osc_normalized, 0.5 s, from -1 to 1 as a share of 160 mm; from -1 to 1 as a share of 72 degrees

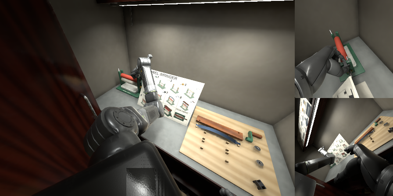R 197 -21 182, -28 96 6, 96 27 3, 96, tips 15 -12 123, 21 106 124, 4 106 125, -13 107 122, -28 104 102. L 302 763 166, 29 18 -94, 50 -86 -1, 8, tips 16 -31 124, 16 -63 125, 7 -45 63, -10 -43 56, -22 -42 51. Base. Head 63 41. Camera 27 77 588, 34 67 -66, 89 -45 0

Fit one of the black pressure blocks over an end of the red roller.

[0.000, 0.000, 0.000, 0.000, 0.000, 0.000, -1.00, 0.000, 0.000, 0.000, 0.000, 0.000, 0.000, 0.000, 0.000, 0.000, 0.000, 0.000, 0.000, 0.000, 0.000, 0.000, 0.000, 0.000, 0.000, 0.000, 0.000, 0.000, 0.66, 0.001, 0.034, 0.002, 0.001, -0.032, 0.000, 0.000, 0.000, 0.000, 0.000, 0.000, 0.000, 0.000, 0.000, 0.000, 0.000, 0.000, 0.000, 0.000, 0.000]
